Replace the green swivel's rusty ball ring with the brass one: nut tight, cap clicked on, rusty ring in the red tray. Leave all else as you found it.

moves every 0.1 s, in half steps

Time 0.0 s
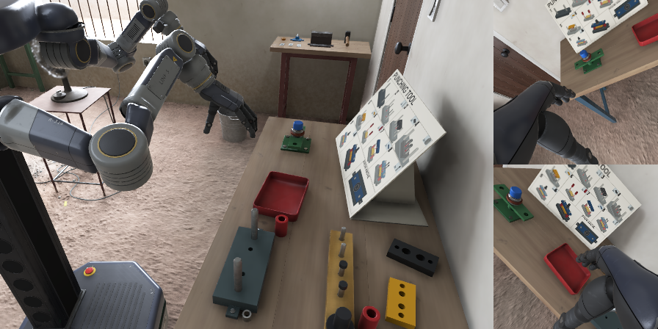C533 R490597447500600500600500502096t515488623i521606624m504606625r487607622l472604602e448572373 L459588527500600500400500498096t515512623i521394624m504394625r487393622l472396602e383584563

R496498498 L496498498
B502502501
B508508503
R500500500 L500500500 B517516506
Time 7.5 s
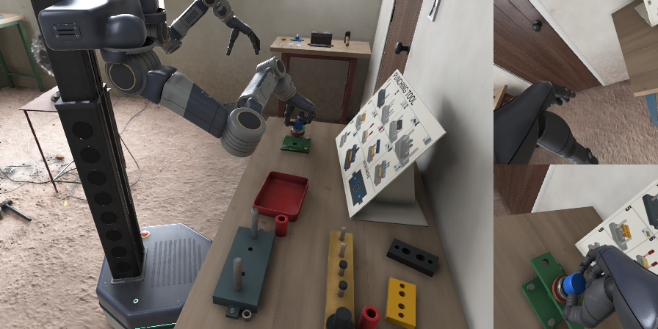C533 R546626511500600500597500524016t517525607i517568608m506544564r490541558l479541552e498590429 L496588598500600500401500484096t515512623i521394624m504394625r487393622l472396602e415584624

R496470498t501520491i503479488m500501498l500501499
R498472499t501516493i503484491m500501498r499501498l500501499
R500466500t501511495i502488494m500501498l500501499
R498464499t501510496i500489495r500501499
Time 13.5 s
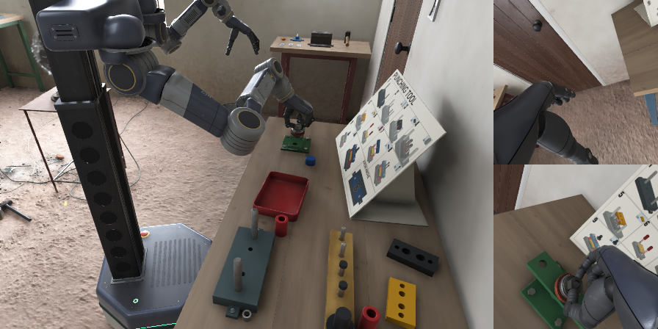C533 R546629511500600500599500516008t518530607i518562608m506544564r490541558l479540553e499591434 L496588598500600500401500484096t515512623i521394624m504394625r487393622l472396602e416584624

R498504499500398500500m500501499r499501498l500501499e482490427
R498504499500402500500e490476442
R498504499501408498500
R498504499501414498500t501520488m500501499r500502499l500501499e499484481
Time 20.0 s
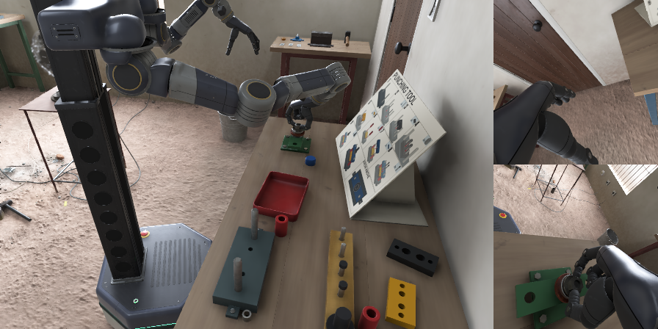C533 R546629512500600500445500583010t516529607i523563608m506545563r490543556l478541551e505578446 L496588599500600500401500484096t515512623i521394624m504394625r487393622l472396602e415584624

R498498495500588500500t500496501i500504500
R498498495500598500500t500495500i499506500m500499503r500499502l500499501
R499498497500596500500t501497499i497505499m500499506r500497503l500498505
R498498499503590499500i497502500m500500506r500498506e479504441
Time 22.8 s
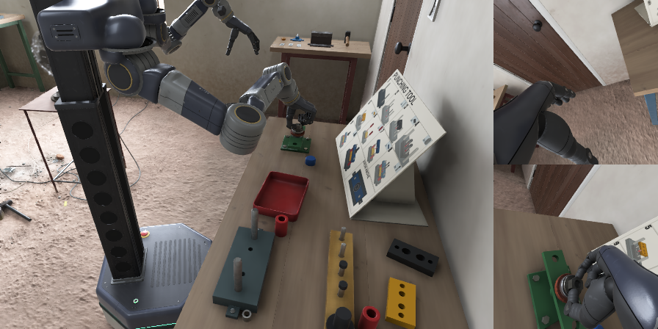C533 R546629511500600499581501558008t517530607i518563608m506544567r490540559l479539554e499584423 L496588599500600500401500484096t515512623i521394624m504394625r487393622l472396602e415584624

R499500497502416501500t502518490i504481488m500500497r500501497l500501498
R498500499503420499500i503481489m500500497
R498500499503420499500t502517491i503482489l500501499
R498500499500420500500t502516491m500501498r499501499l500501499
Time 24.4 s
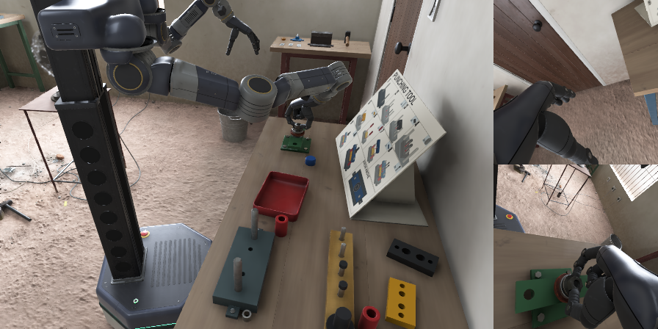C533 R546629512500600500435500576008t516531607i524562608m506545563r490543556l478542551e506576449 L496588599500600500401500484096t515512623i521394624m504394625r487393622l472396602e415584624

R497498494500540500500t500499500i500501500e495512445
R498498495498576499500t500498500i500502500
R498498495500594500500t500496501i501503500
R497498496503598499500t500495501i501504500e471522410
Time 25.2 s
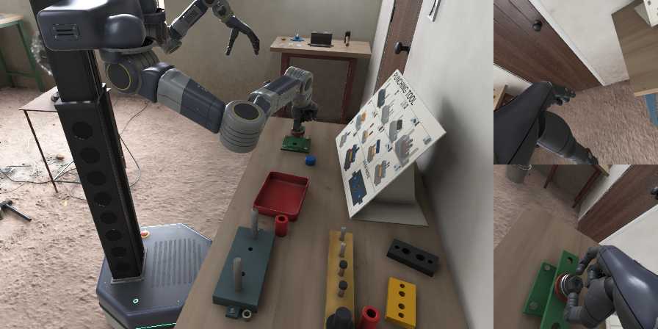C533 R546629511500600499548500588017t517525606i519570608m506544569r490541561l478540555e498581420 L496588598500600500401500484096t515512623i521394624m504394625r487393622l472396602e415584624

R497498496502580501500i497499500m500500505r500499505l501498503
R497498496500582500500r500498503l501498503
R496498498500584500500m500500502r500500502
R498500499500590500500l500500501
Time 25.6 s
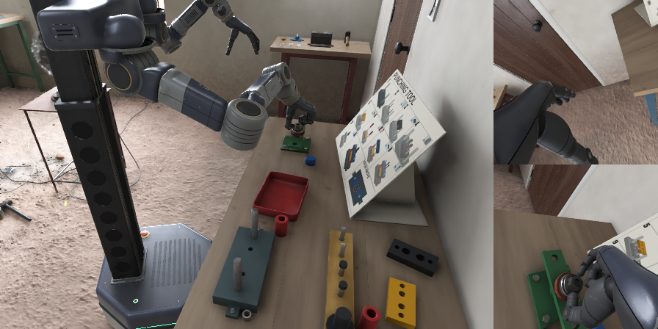C533 R546629511500600500590500543017t517525606i517569608m506544574r490540565l479538558e499580422 L496588598500600500401500484096t515512623i521394624m504394625r487393622l472396602e415584624

R498500499500596500500l500501501
R498498499500600500500r500500501e520510586
R496498498500600500500l500501501
R496500498498600499500e513502600
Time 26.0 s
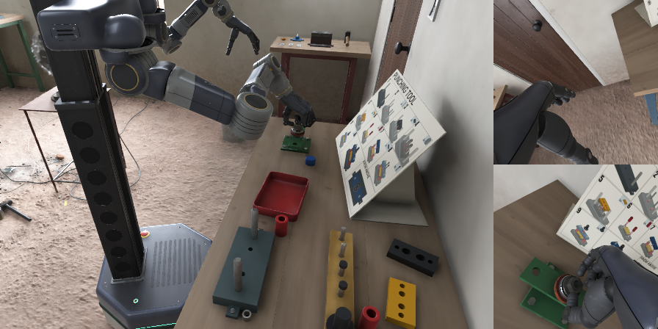C533 R546629511500600501595500470017t517525606i517569608m506544574r490540566l478539559e503583439 L496588599500600500401500484096t515512623i521394624m504394625r487393622l472396602e415584624

R496500498497598501500t500501500i500498500
R496500498499570502500t501505500i501495500
hold
Ri500495500
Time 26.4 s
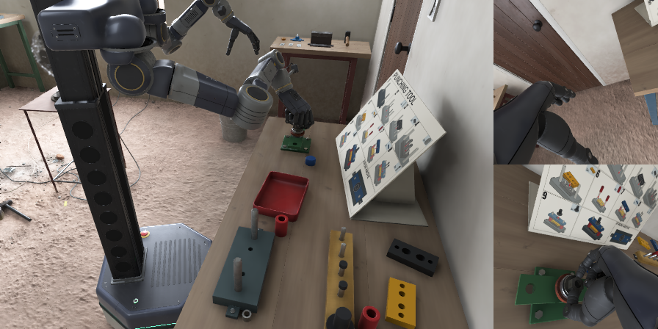C533 R545629511500600501576500435011t518529606i518565608m506544574r490540566l478539559e504584453 L496588599500600500401500484096t515512623i521394624m504394625r487393622l472396602e416584624

R498500495500494500500i500495500
R500500496500464500500t499498500i500499500e503494465
R499500497500428500500t500507496i502492495m500500498r500500498l501500499
R499500497500408500500t501516492i503485491m500500497r500500497l501500497e495494411
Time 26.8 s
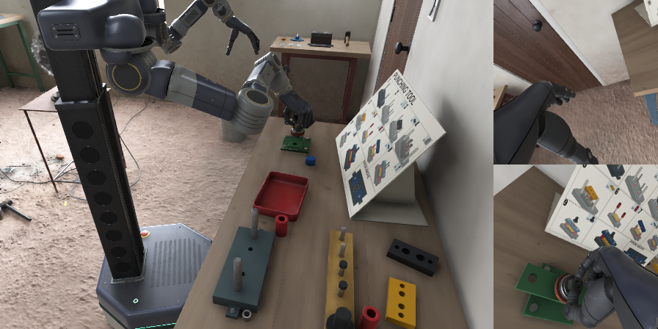C533 R546629511500600500594500467009t518529606i518563607m507544573r490540565l479539559e504583445 L496588599500600500401500484096t515512623i521394624m504394625r487393622l472396602e416584624

R499500497500402500500t502521489i504481488m500500497r500500497
R499498497500402500500t502520490m500500497r500500497l501500497e483494412
R499498497500404500500t502522489i504479488m500500497r500500497
R499500497500408500500m500500497r500500497l500500498e481490433
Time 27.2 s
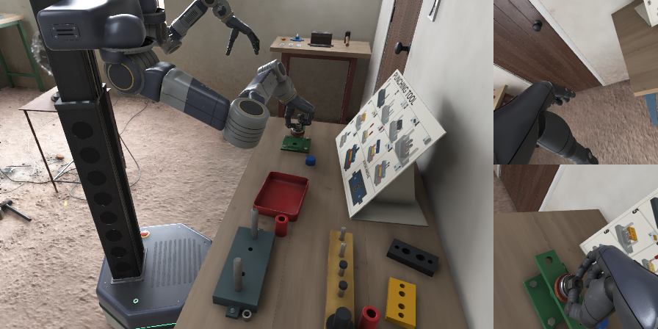C533 R546629511500600499592501539008t517530606i519563608m507544569r490540561l479539555e501582426 L496588598500600500401500484096t515512623i521394624m504394625r487393622l472396602e415584624

R498500499503412499500m500500497r500500497l500500498e488480450
R498500499502416501500m500500497l500500498
R498500499502420501500t503520489i503480488m500500497r500501497l500501498e498490487
R498500499502422501500t503519489m500500497
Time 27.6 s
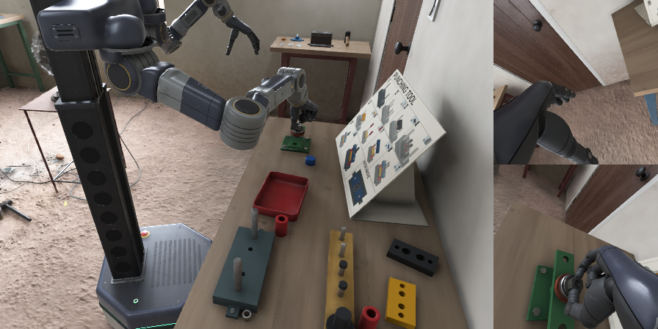C533 R546629511500600500552500586008t517530607i518563608m507544565r490540558l479540552e499578419 L496588598500600500401500484096t515512623i521394624m504394625r487393622l472396602e415584624

R498500499500420500500t503519490i503481489l500501499
R498500499500420500500t503518490m500501498r500501499l500501499
R498500499502416501500
R498500499502408501500i504482489r500501499l500501499
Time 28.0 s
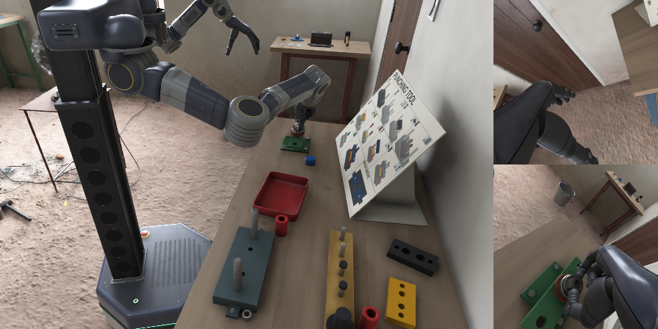C533 R546629512500600500491500600008t518530607i518563608m507545563r490541557l478541551e501581426 L496588599500600500401500484096t515512623i521394624m504394625r487393622l472396602e415584624

R498500499500404500500i504482490r499501499e530478593
R498500499500402500500t502517491r499501499
R496500498502424501500r500502499
R496500498501464503500
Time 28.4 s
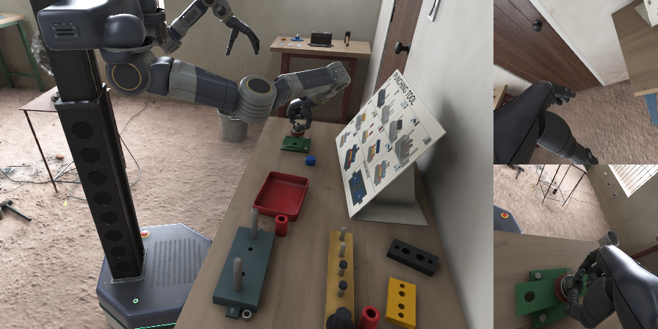C533 R546629512500600501436500577009t518530607i518563608m507545563r490543556l478542551e506576446 L496588599500600500401500484096t515512623i521394624m504394625r487393622l472396602e415584624

hold
hold
R496500498500500500500
Rt501509496i502491496
R497498496t500501500i500499500
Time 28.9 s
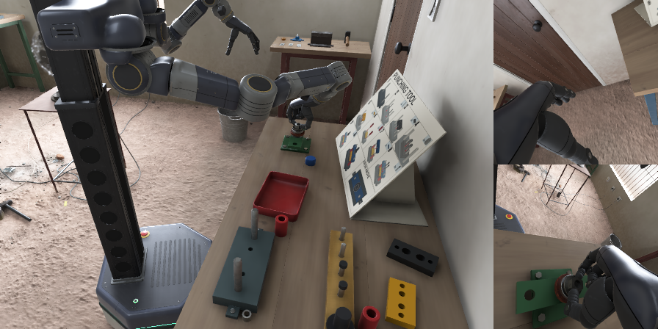C533 R546629512500600500435500576009t518530607i518563608m507545563r490543556l478542551e506575448 L496588598500600500401500484096t515512623i521394624m504394625r487393622l472396602e415584624

R499498497500522500500t500498500i500501500
R499498497498562499500t500497501i500503500e488518421
R498498495500590500500t500496500i500504500
R498498495502598501500t500495500i499506500m500499503r500499502l500499501
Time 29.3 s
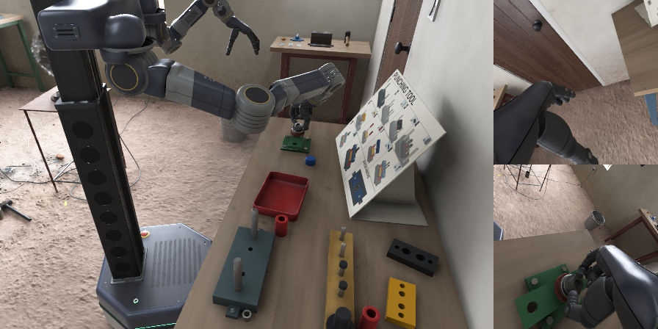C533 R546629512500600499461501592012t518528607i518565608m507545563r490543556l478542551e504579434 L496588599500600500401500484096t515512623i521394624m504394625r487393622l472396602e415584624

R499498497503594499500t500497499i499504499m500499506r500496504l501497503e474508421
R496498498503586499500m500500506r500499505l501498505
R496498498502582501500m500500506r500499503
R498498499500580500500m500500505r499501504l500500502e493490478
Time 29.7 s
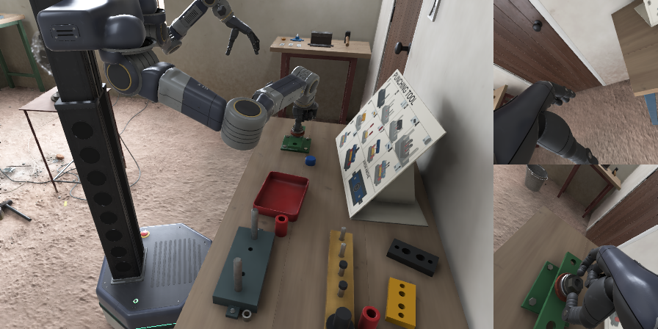C533 R546629511500600500536500593018t518524606i517570607m507544570r490541561l479539555e499579420 L496588598500600500401500484096t515512623i521394624m504394625r487393622l472396602e415584624

R496498498500578500500i500499500m500499504r499500503l500500503
R496500498502576501500r500501503
R499498497500580500500r500500502
R496498498500584500500l500500502
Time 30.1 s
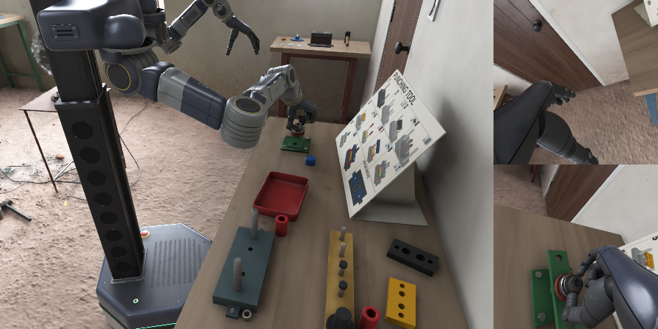C533 R546629511500600500577500564017t518524606i517569607m507543574r490542564l478539558e500578420 L496588598500600500401500484096t515512623i521394624m504394625r487393622l472396602e415584624

R498498499500592500500r500499501e521502559
R499500497500600500500r500499501
R499498497500602500500e521506593
R496500498500604500500r500499501l501500500
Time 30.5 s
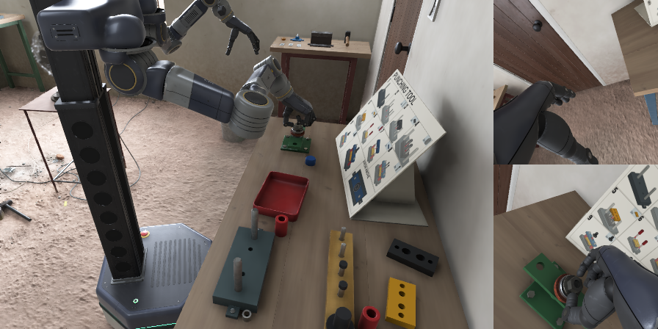C533 R546629511500600501600500499017t518524606i517569607m507543574r490541565l478539560e504579435 L496588598500600500401500484096t515512623i521394624m504394625r487393622l472396602e416584624

R496498498498604499500e509504607
R494500499497604501500t499501500
R494500499499576502500t500505500i501495500
R495504497499534502500
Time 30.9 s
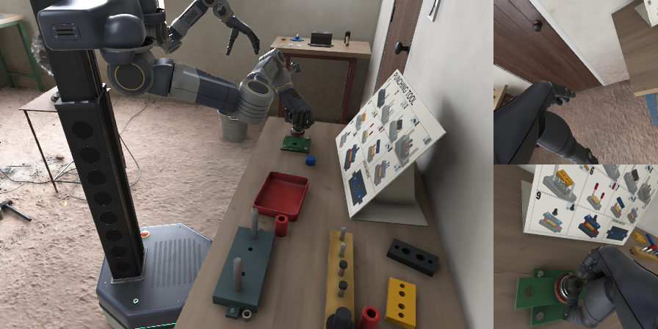C533 R545629511500600500569500427015t517526606i517568607m507543574r490540566l479539560e504581456 L496588599500600500401500484096t515512623i521394624m504394625r487393622l472396602e415584624

R498502495500506500500i500495500
R497500496500494500500t500502500i500495500
R499498497500466500500t500498500i499500500e504494471
R501498498500428500500t500507496i501492496m500500499r500501498l500500499
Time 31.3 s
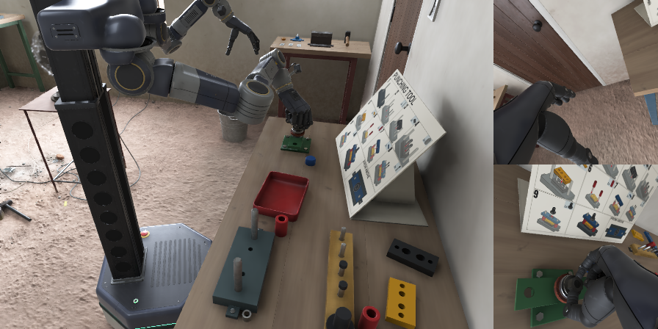C533 R545629511500600500574500433010t518528607i518563608m507543574r490540566l479539560e505581453 L496588598500600500401500484096t515512623i521394624m504394625r487393622l472396602e416584624

R501500498500406500500t501516492i503485491m500500497r500500497l500500497e501492408
R499500497500400500500t502521490i504481488r500500497l501500497
R500498496500398500500m500500497r500500497e486490402
R499500497500398500500t503522489i505479488m500500497r500500497l501501498
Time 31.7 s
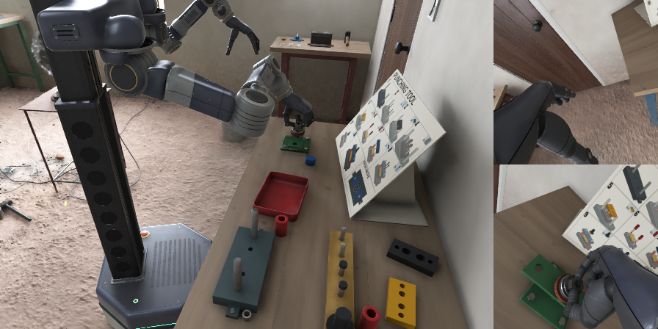C533 R546629511500600500600500501008t517530606i518563607m507543571r490540563l479539557e503579433 L496588598500600500401500484096t515512623i521394624m504394625r487393622l472396602e416584624

R499500497500404500500i504478487m500500497r500500497l500500498e480492423
R499500497502410501500m500500497r500500497l500500498e484484441
R499500497502414501500i505479487m500500497r500501497l500500498e489478458
R498500499500420500500t503520489i504480488m500500497l500501498
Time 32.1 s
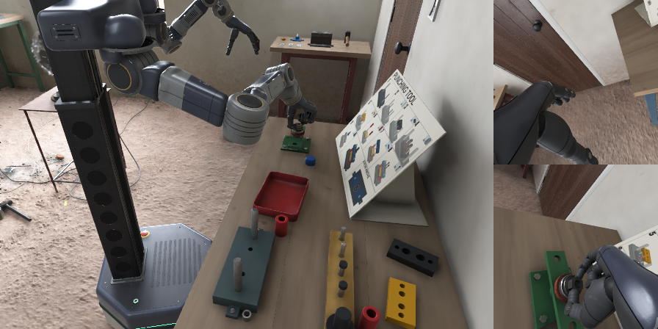C533 R546629511500600500576500565008t517530607i518563608m507543567r490540559l479540554e500575419 L496588599500600500401500484096t515512623i521394624m504394625r487393622l472396602e415584624

R499500497500424500500t503519489m500500497r500501498l500501498
R499500497502424501500t503519490i504481489m500501498r500501498l500501498
R498500499502424501500t503518490
R498498499502422501500i504482489m500501499r499501499l500501499
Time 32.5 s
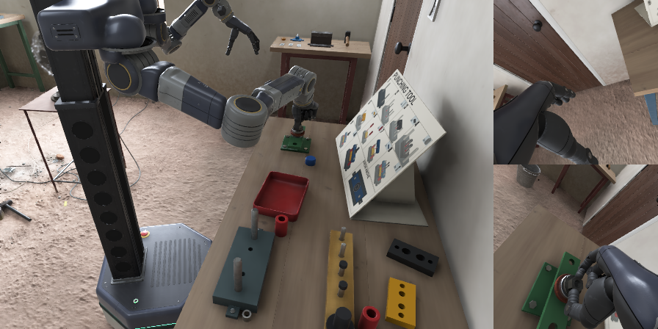C533 R546629512500600499535500594008t517530607i518563608m507544564r490541557l478541552e500578421 L496588599500600500401500484096t515512623i521394624m504394625r487393622l472396602e415584624

R498498499500412500500m500501499r499501499e520508560
R498498499500404500500t502517491i504482490r500502499
R498496499500402500500
R498496499500404500500e523466614
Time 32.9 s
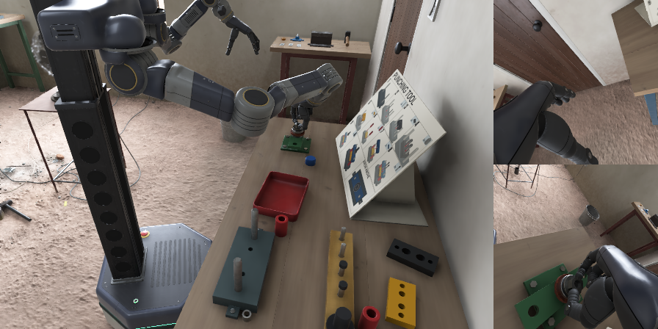C533 R546628512500600499459501591009t517530607i518563608m507545563r490543556l478542551e505578437 L496588599500600500401500484096t515512623i521394624m504394625r487393622l472396602e415584624

R498494499503434499500
hold
Rt502516491i504483490 L497498496
R497496496500500500500t502515492i504484491
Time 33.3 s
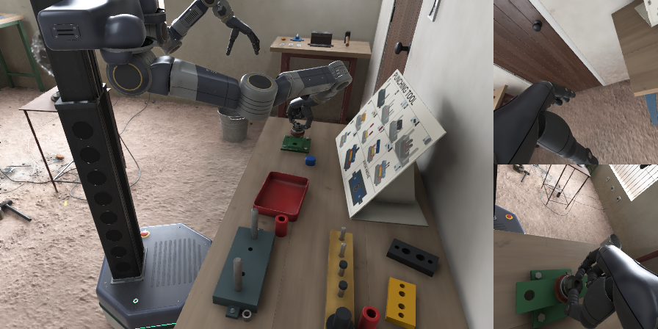C533 R546628512500600500435500576009t517530607i518562608m507545563r490543556l478542551e506574447 L496588599500600500401500484096t515512623i521394624m504394625r487393622l472396602e415584624

hold
R497496496t502512494i500487492
Rt503505498i491495497
R496498495501504498500t503499500i492502500
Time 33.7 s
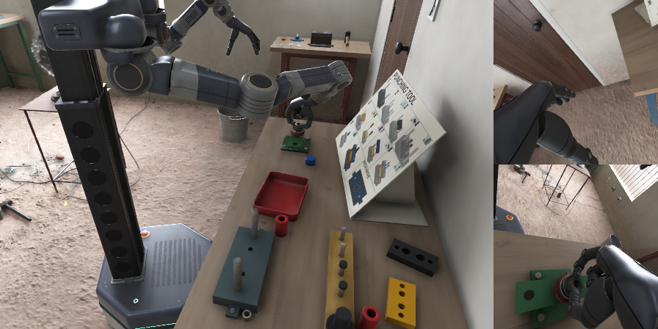C533 R546628512500600500435500576008t516531607i520562609m507545563r490543556l478542551e507574448 L496588599500600500401500484096t515512623i521394624m504394625r487393622l472396602e415584624

R499500497500534500500t501497500i498502500
R499500497500572500500t500496500i499503500
R500500496500594500500t500495501i499504499e477522395
R498498495500598500500t500496500i499506499m500499504r500498504l500499503
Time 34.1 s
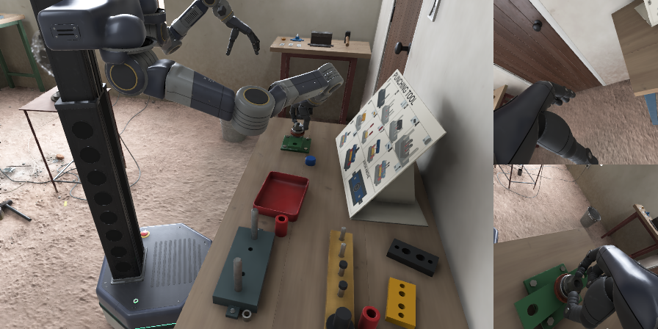C533 R546628512500600499475501597014t517526607i518566609m507545563r490543556l478542551e503578432 L496588599500600500401500484096t515512623i521394624m504394625r487393622l472396602e415584624

R497498496501592498500t500498499m500499506
R496498498503584499500i499502499m500500506r500498507l501498506e483486446
R496500498502578501500i499500500m500500506r500500504l500500503
R497500496502574501500m500500505r500500504l500500503e496484482
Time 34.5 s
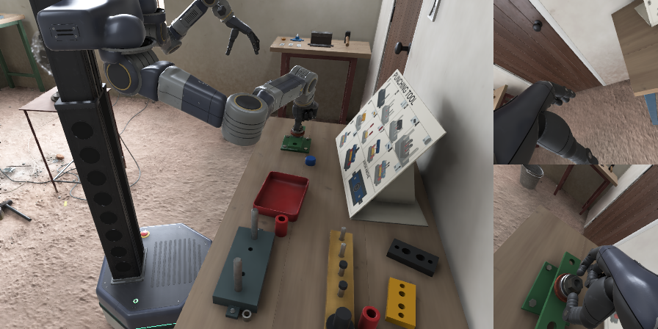C533 R546628511500600500539500592018t517524606i517570608m507544570r490541562l478540556e500575419 L496588599500600500401500484096t515512623i521394624m504394625r487393622l472396602e415584624

R496498498502574501500i500499500m500499504l500500502
R496498498500576500500r500500502
R498500499500580500500
R499498497500584500500r500499501l501500501
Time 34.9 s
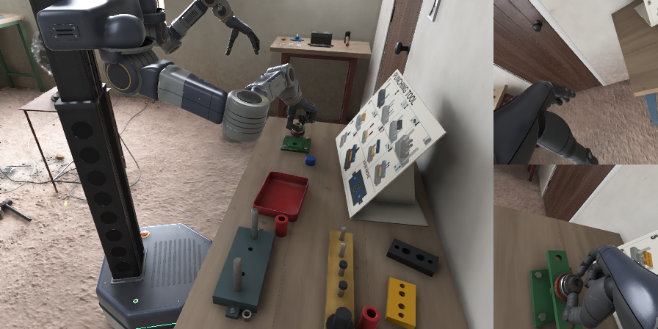C533 R546628511500600500578500563017t517524606i517569608m507543574r490541565l478540558e500574420 L496588598500600500401500484096t515512623i521394624m504394625r487393622l472396602e415584624

R499498497500592500500e521504559
R498498499500600500500r500499501l500499501
R498500499500602500500l500499501
R496500498498604499500e515508603
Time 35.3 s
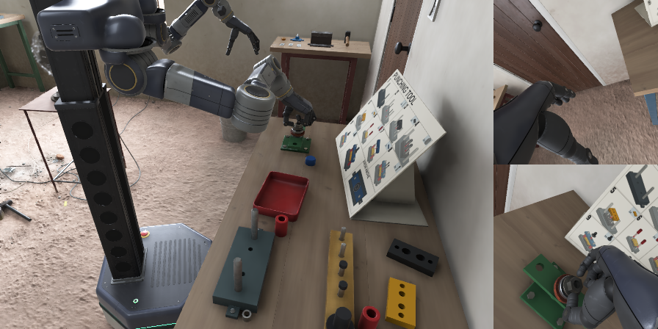C533 R546628511500600501599500488017t517524606i517569608m507543574r490540566l478539560e505576436 L496588599500600500401500484096t515512623i521394624m504394625r487393622l472396602e415584624

R495500497497604501500
R496498498499602502500t500502500i500498500e500504602
R494502499499572502500t501505500i501495500
R496502498498530499500
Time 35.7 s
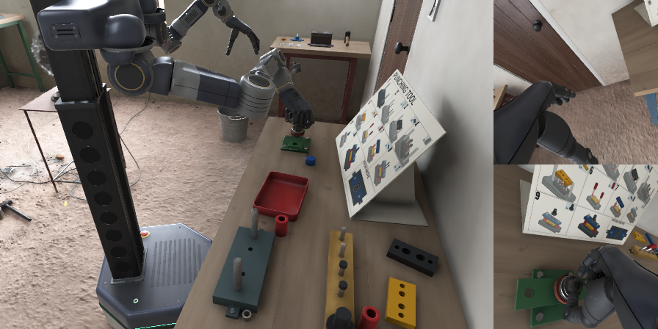C533 R545628511500600500568500427014t517526606i517567608m507543574r490540566l479539560e506577455 L496588599500600500401500484096t515512623i521394624m504394625r487393622l472396602e415584624

R497502496500504500500i501495500
R497500496500494500500t500502500i500495500
R499500497500464500500t500502498i501495498l500500499
R499500497500424500500t500511494i502489493m500500498r500500498l501500498
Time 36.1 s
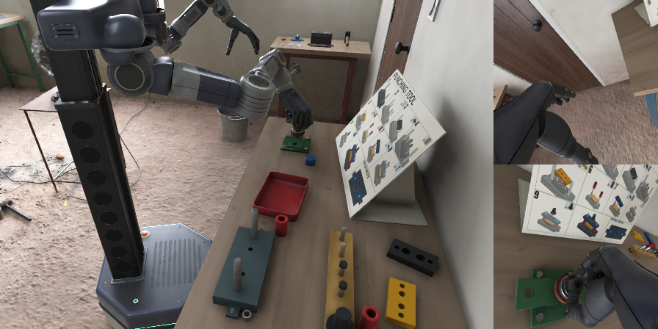C533 R545629511501600500575500434009t518529606i518563608m507543574r490540566l479539560e506578453 L496588599500600500401500484096t515512623i521394624m504394625r487393622l472396602e415584624

R500498496500404500500t502519490i504482488m500500497r500500497l501500497e501490405
R500498496500400500500t502520490i504481488m500500497
R502498496500398500500t502522489i504478487m500500497r500500497l501500497e486488402
R501498498500398500500i505478487m500500497r500500497
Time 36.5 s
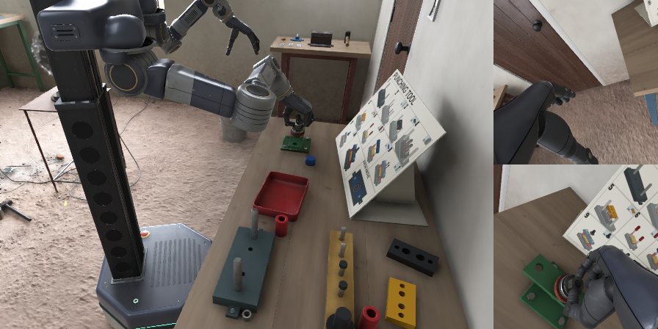C533 R546629511500600500600500503008t518530606i518563608m507543570r491540563l479539556e504575432 L496588599500600500401500484096t515512623i521394624m504394625r487393622l472396602e415584624

R501500498500404500500i504479487m500500497l500500498e479492425
R498500499502412501500t502520489m500500497r500500497l500500498e484478444
R499500497502418501500t502519489i504481488m500500497l500500498
R499500497500424500500t502518490i504481489m500500497r499501497l500501498e492492477
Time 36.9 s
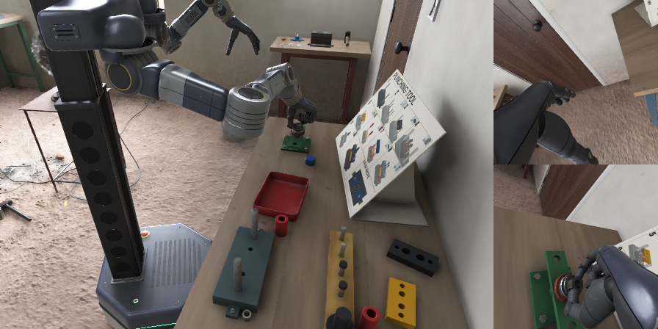C533 R546628511500600500581500559008t518530607i518562608m507543567r491540560l479539554e501572419 L496588599500600500401500484096t515512623i521394624m504394625r487393622l472396602e415584624

R498500499501428498500t502517491i504482490
R499500497503428499500i504482490m500501498l500501499
R499500497502426501500i504483490r500501499l500501499
R498498499500424500500t501516492m500501499
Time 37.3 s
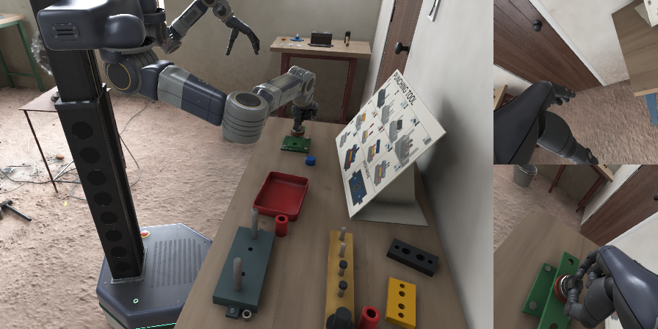C533 R546628512500600500537500593008t518530607i518563608m507544564r490540557l479540552e500575420 L496588599500600500401500484096t515512623i521394624m504394625r487393622l472396602e415584624

R498498499500416500500m500501499r500501499l500501499
R498496499500406500500t501515492i503484491r500501499l500501499e527498578
R498496499500400500500r500502499
R498496499500402500500
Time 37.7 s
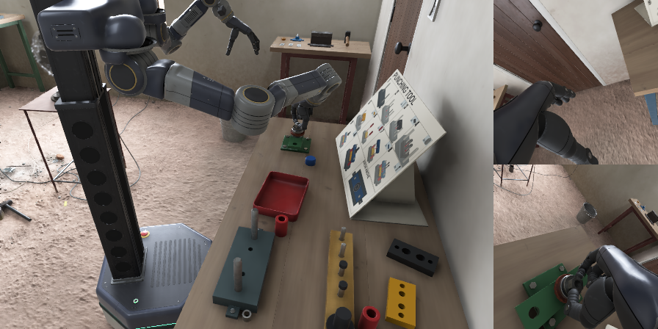C533 R546628512500600499472500596009t518530607i518563608m507545563r490542556l478542551e505576436 L496588599500600500401500484096t515512623i521394624m504394625r487393622l472396602e415584624

R498494499501428498500
R496494498501468498500
hold
hold
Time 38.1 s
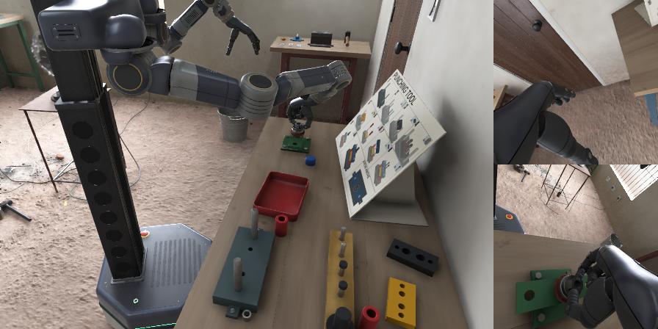C533 R546628512500600500435500576009t518530607i518562608m507545563r490543556l478542551e507574447 L496588599500600500401500484096t515512623i521394624m504394625r487393622l472396602e415584624

R499494497500500500500t501514494i503485492
R499496497t500507497i501493497
R497498496500506500500t500499500i499500500
R500498496500542500500t500498500i499502500e493506444
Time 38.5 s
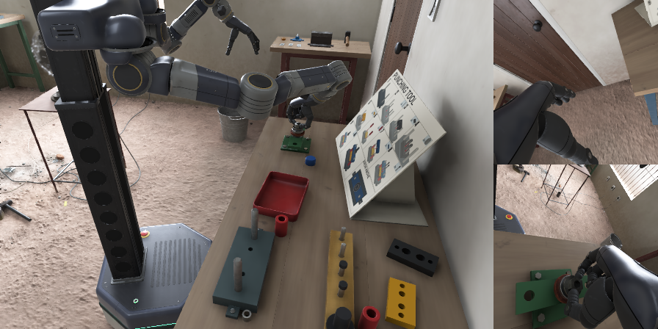C533 R546628512500600500436500577009t517530607i518563609m507545563r490543556l478542551e507574447 L496588599500600500401500484096t515512623i521394624m504394625r487393622l472396602e415584624

R500500496501578498500t500497501i500503500
R498500495501596498500t500496501i500504499
R498498495500598500500t500496499i500506499m500499503r500499502l500499502e474506409
R499498497502590501500i499505499m500499506r500499504l500499503
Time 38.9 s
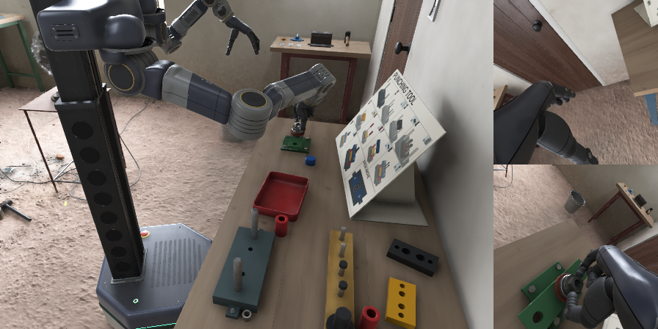C533 R546628511500600499497501600016t517525608i517568608m507545563r490543556l478541551e502577426 L496588598500600500401500484096t515512623i521394624m504394625r487393622l472396602e415584624

R498498499502580501500r500497505l501497504
R496500498502574501500i499500500m500500506r500499506l501499505
R496500498502572501500i500499500m500500506
R496498498500572500500r500500504l500500503
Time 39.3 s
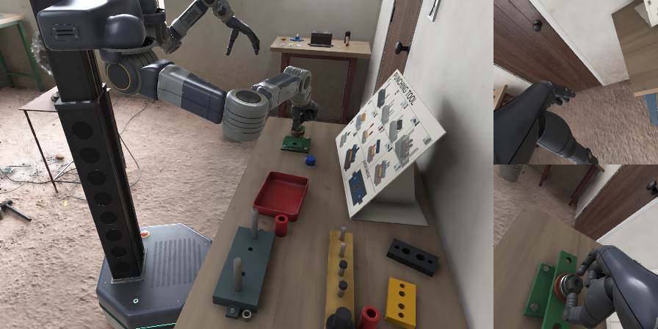C533 R546628511500600500552500586018t517524606i517570608m507544572r490541563l479540557e500572418 L496588599500600500401500484096t515512623i521394624m504394625r487393622l472396602e415584624

R497498496500572500500i500499500
R499498497500576500500l500500502
R498498499500582500500r500500501
R498498499501590498500
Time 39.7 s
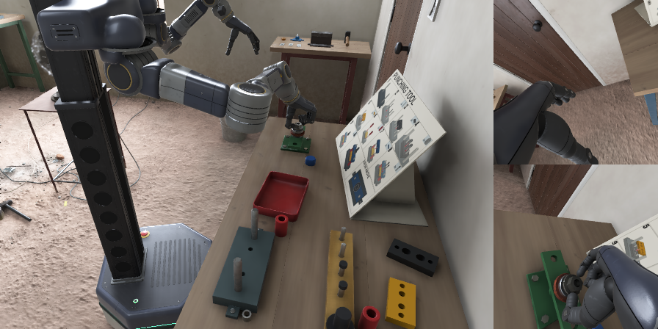C533 R546628511500600500590501544018t517524606i517569608m507544574r490540566l478539559e502570423 L496588598500600500401500484096t515512623i521394624m504394625r487393622l472396602e415584624

R496500498501598498500e522508578
R496500498500602500500
R498498499499604502500e515512603
R496500498499604502500
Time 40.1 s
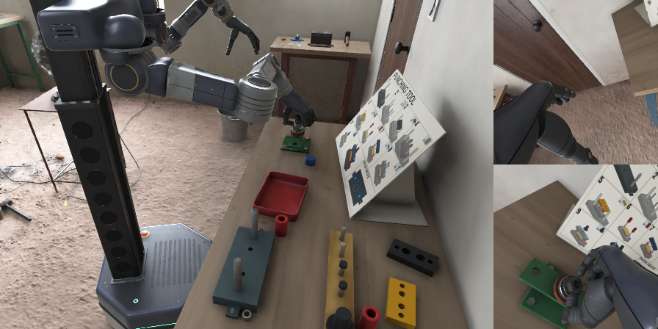C533 R546628511500600501595500470017t517524606i517569608m507544574r490540566l478539559e506573441 L496588599500600500401500484096t515512623i521394624m504394625r487393622l472396602e415584624

R495500497497604501500t500501500i500499500e500512606
R495502497497576501500t500505500i501495500
R495502497500534500500
R496502495500506500500t500504500i500495500
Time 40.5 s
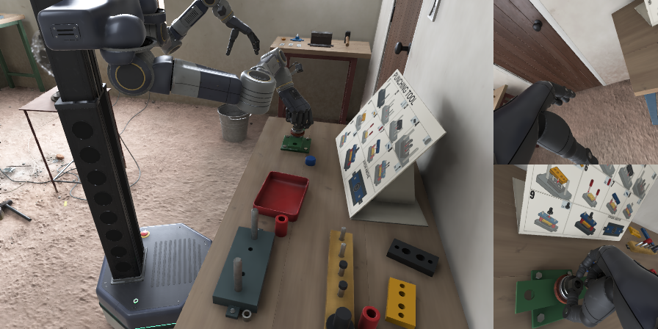C533 R545628511500600500566500425012t517528607i518565608m507544574r490540566l478539559e506575456 L496588599500600500401500484096t515512623i521394624m504394625r487393622l472396602e415584624

R497500496500494500500i500495500
R499498497500466500500t500502498i501496498
R501500498500428500500t500510495i502489494m500500498r500500497l501500498e505486435
R501500498500406500500t502519490i504482488m500500497
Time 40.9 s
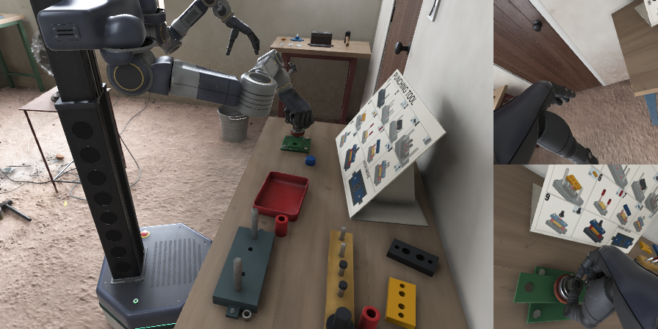C533 R545629511500600500584500446009t517529606i518562607m507544573r490540565l479539559e507574449 L496588599500600500401500484096t515512623i521394624m504394625r487393622l472396602e416584624

R500498496500400500500t502520490i504481488m500500497r500500497l501500497e494486401
R501498498500398500500t503522488i505479487m500500497r500500497
R501498498500398500500m500500497l500500498e481488408
R501498498502404501500t503522488m500500497r500500497l500500498
